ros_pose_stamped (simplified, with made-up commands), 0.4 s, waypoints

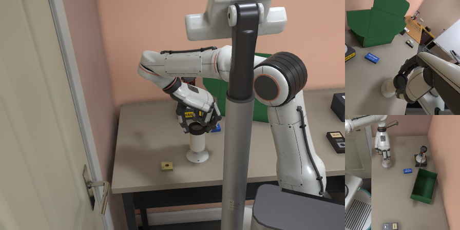R 328 373 135, 0 0 -100, 44 -90 0, 50, tips 16 29 176, 35 100 178, 9 101 178, -15 61 80, -31 59 72. Base. Camera -612 58 854, 76 33 -56, 36 -93 -5
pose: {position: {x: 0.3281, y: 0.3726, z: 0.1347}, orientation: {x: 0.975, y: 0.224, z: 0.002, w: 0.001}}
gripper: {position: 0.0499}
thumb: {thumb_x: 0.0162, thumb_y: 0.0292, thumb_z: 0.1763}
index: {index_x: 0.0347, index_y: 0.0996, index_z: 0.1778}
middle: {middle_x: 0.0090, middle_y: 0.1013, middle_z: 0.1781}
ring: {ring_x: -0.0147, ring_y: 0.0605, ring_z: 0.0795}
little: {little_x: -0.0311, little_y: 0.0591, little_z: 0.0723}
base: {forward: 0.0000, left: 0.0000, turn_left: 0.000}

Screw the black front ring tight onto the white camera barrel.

pose: {position: {x: 0.3271, y: 0.3721, z: 0.1351}, orientation: {x: 0.969, y: 0.248, z: 0.005, w: 0.001}}
gripper: {position: 0.0349}
thumb: {thumb_x: 0.0292, thumb_y: 0.0592, thumb_z: 0.1693}
index: {index_x: 0.0318, index_y: 0.0864, index_z: 0.1746}
middle: {middle_x: 0.0080, middle_y: 0.0865, middle_z: 0.1733}
ring: {ring_x: -0.0143, ring_y: 0.0603, ring_z: 0.0795}
little: {little_x: -0.0303, little_y: 0.0590, little_z: 0.0724}
base: {forward: -0.0002, left: -0.0002, turn_left: 0.000}
